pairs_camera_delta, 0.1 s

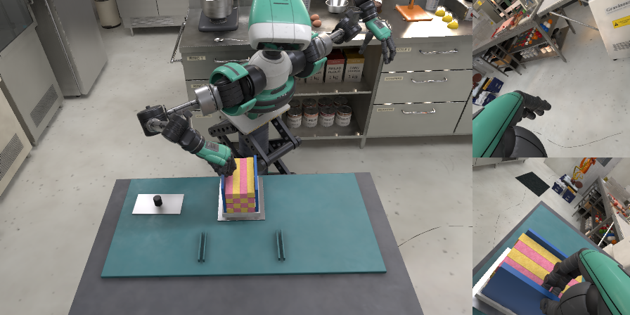R -41 44 1143, 12 73 67, 99 -8 -9, 3, tips 15 38 124, 24 56 125, 6 56 125, -10 43 56, -22 42 51. L 540 -398 1439, 5 75 66, -66 -47 58, 96, tips 15 12 123, 21 -106 124, 4 -106 125, -13 -107 122, -28 -104 102. Base. Camera 933, -5 -75 -66

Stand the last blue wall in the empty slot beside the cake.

R: position x=+2 y=+1 z=+3 rotation rx=-0.1 ry=+0.0 rz=+0.3 grip=-3 thumb thumb_x=+1 thumb_y=+16 thumb_z=-6 index index_x=-2 index_y=-9 index_z=-4 middle middle_x=+0 middle_y=-8 middle_z=-4 ring ring_x=+0 ring_y=-1 ring_z=+0 little little_x=+0 little_y=+0 little_z=+0 | L: position x=+0 y=+0 z=+0 | base forward=+0 left=+0 turn_left=+0.0
